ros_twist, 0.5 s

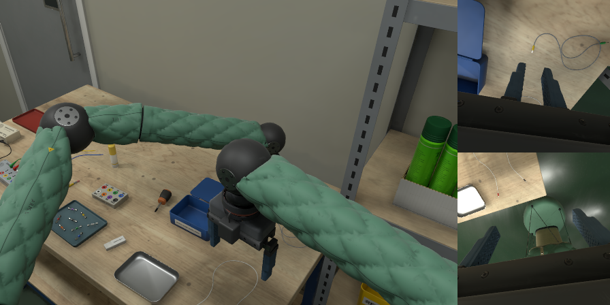R 543 15 345, 0 0 -100, 0 -100 0, 110. L 909 202 125, 0 0 -100, 21 -98 0, 25. Camera 144 -273 940, 63 50 -59, 63 -77 2

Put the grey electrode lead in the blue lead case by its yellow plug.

right_twist: {linear: {x: 0.001, y: 0.001, z: 0.000}, angular: {x: 0.00, y: 0.00, z: 0.00}}
right_gripper: {position: 0.110}
left_twist: {linear: {x: 0.005, y: 0.003, z: -0.129}, angular: {x: 0.00, y: 0.01, z: -0.06}}
left_gripper: {position: 0.025}
